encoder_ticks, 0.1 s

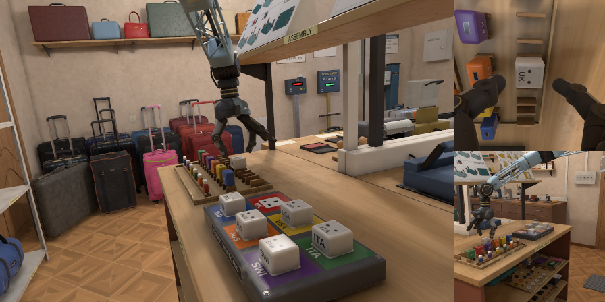R joints 33 93 59 74 93 -58 -119, 841 -28 100, 4 -2 -100, 94 -34 4, 65, tips 0 -45 176, 30 124 157, 0 43 178, -30 125 157. Torso joints 880. Camera 247 -771 304, 58 78 -21, 79 -61 -9
2428,3109,2716,2887,3110,1387,691,65,0,-45,176,30,124,157,0,43,178,-30,125,157,880

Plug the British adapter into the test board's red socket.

2428,3112,2715,2885,3109,1390,690,65,0,-44,176,30,124,157,0,43,178,-30,124,157,880
